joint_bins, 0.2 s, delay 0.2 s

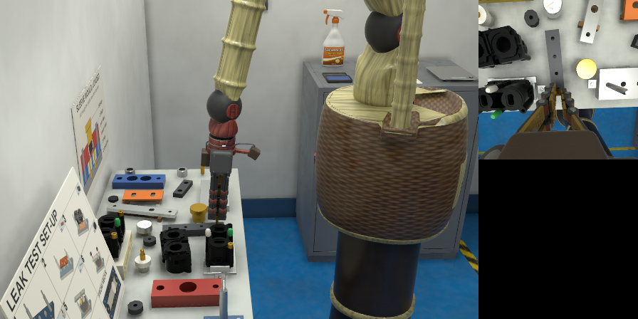R joints -44 23 45 97 -8 11 30, 381 332 912, 7 3 -100, 38 -93 0, 10. Torso joints 399. Camera -85 1485 1611, 30 -86 -41, -94 -33 0

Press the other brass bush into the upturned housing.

120 117 123 134 130 138 134 0 128
